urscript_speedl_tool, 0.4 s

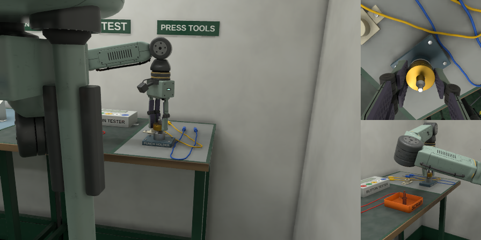R -61 231 897, 0 100 0, 69 0 -73, 40. Camera 301, 1 23 97, 100 -4 0

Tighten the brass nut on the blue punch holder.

speedl(in_tool([-0.001, -0.002, 0.000, 0.00, 0.00, 0.68]), a=5)
rq_move(138)
